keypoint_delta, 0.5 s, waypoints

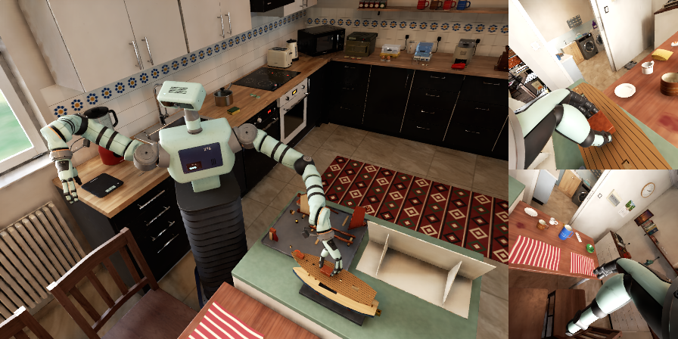R -657 624 801, 0 100 0, 28 0 -96, 81, tips 13 -10 103, 18 89 104, 3 90 105. L 207 991 706, -24 94 -25, -71 1 70, 35, tips 15 -14 105, 18 -62 107, 3 -60 107. Base. Camera 1164, -4 58 81, 100 7 0

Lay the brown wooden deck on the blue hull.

R500500500 L508535490514500484499501511t500483497i499509498m500509497 B500500500
